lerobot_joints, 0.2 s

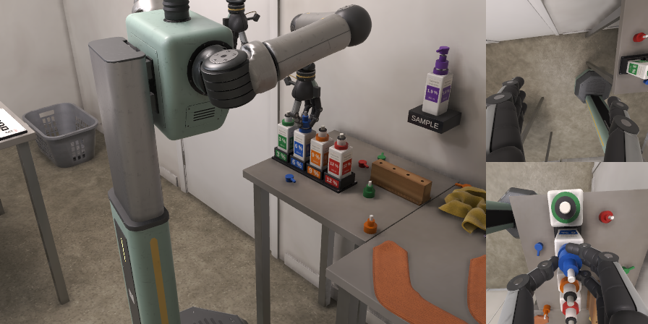R joints 102 3 -105 93 -75 11 167, 478 48 1018, 0 0 -100, 98 22 0, 29, tips 0 -19 144, 23 7 144, 0 27 148, -23 9 144. L joints -16 128 14 114 -68 31 -140, 442 428 1157, 0 0 -100, 0 -100 0, 126, tips 0 76 145, 23 -74 147, 0 -74 147, -23 -74 147. Torso joints 813. Base. Camera -411 -1212 1720, 41 78 -48, 88 -48 -3
{"right_j1.pos": 102.2, "right_j2.pos": 3.2, "right_j3.pos": -105.0, "right_j4.pos": 93.0, "right_j5.pos": -74.9, "right_j6.pos": 11.3, "right_j7.pos": 167.2, "right_grip.pos": 23, "right_thumb_x.pos": 0.0, "right_thumb_y.pos": -19.4, "right_thumb_z.pos": 143.9, "right_index_x.pos": 23.0, "right_index_y.pos": 7.1, "right_index_z.pos": 143.5, "right_middle_x.pos": 0.0, "right_middle_y.pos": 27.1, "right_middle_z.pos": 147.7, "right_ring_x.pos": -23.0, "right_ring_y.pos": 8.8, "right_ring_z.pos": 143.5, "left_j1.pos": -16.4, "left_j2.pos": 128.4, "left_j3.pos": 14.5, "left_j4.pos": 113.7, "left_j5.pos": -68.2, "left_j6.pos": 30.7, "left_j7.pos": -139.6, "left_grip.pos": 100, "left_thumb_x.pos": 0.0, "left_thumb_y.pos": 75.7, "left_thumb_z.pos": 144.9, "left_index_x.pos": 23.0, "left_index_y.pos": -74.1, "left_index_z.pos": 146.5, "left_middle_x.pos": 0.0, "left_middle_y.pos": -74.1, "left_middle_z.pos": 146.5, "left_ring_x.pos": -23.0, "left_ring_y.pos": -74.1, "left_ring_z.pos": 146.5, "t1.pos": 813.4, "forward.pos": 0.0, "left.pos": 0.0, "turn_left.pos": 0.0}

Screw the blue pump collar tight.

{"right_j1.pos": 102.1, "right_j2.pos": 3.2, "right_j3.pos": -105.0, "right_j4.pos": 92.7, "right_j5.pos": -75.1, "right_j6.pos": 11.3, "right_j7.pos": 168.1, "right_grip.pos": 12, "right_thumb_x.pos": 0.0, "right_thumb_y.pos": -17.0, "right_thumb_z.pos": 142.9, "right_index_x.pos": 23.0, "right_index_y.pos": 8.7, "right_index_z.pos": 144.1, "right_middle_x.pos": 0.0, "right_middle_y.pos": 23.6, "right_middle_z.pos": 146.7, "right_ring_x.pos": -23.0, "right_ring_y.pos": 8.2, "right_ring_z.pos": 143.1, "left_j1.pos": -16.5, "left_j2.pos": 128.4, "left_j3.pos": 14.5, "left_j4.pos": 113.7, "left_j5.pos": -68.2, "left_j6.pos": 30.7, "left_j7.pos": -139.6, "left_grip.pos": 100, "left_thumb_x.pos": 0.0, "left_thumb_y.pos": 75.8, "left_thumb_z.pos": 144.9, "left_index_x.pos": 23.0, "left_index_y.pos": -74.1, "left_index_z.pos": 146.5, "left_middle_x.pos": 0.0, "left_middle_y.pos": -74.1, "left_middle_z.pos": 146.5, "left_ring_x.pos": -23.0, "left_ring_y.pos": -74.1, "left_ring_z.pos": 146.5, "t1.pos": 813.4, "forward.pos": 0.0, "left.pos": 0.0, "turn_left.pos": 0.0}
